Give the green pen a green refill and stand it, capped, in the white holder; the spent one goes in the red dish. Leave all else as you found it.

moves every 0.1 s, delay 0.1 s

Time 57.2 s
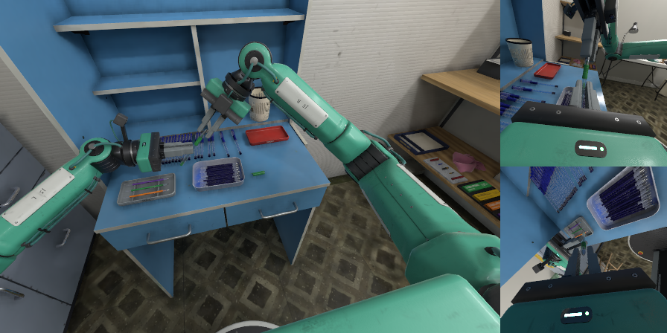C544 R468579364437576484575554461015e574589342 L460590361597510524524500403007e362603268

R500499499466543491500
R501499499467541492500
R501499499472534493500
R501499499480525495500
R501499499489514497500
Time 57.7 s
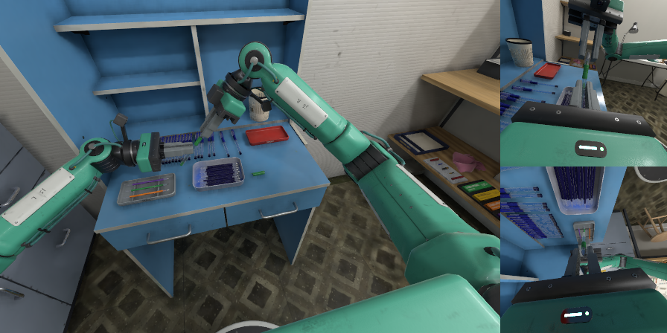C544 R468579364438577484523498403015e574589342 L460590361597510524525500403007e362603268

hold
hold
R500499499
hold
hold
R501499499500500500485
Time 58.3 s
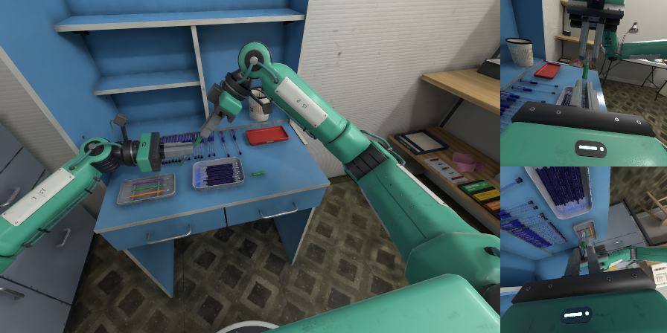C544 R468579364438577484515492401015e574589343 L460590361597510524525500403007e362603268

hold
hold
hold
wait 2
R501499499504495501500
R501499499510487503500
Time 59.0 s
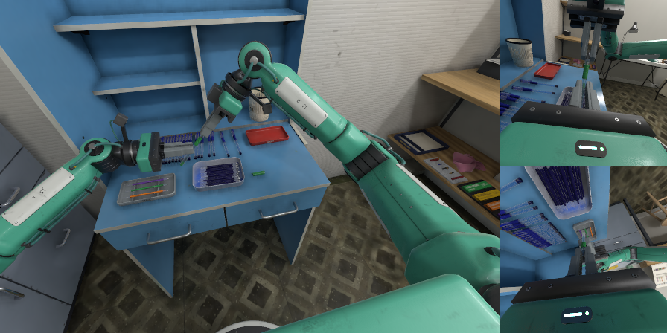C544 R468579364438577484516492402007e574589343 L460590361597510524524500403007e362603268

R501499499519477505500
R501499499527467507500
R501499499532460508500
R501499499534457509500
R501499499534457509500e497502500
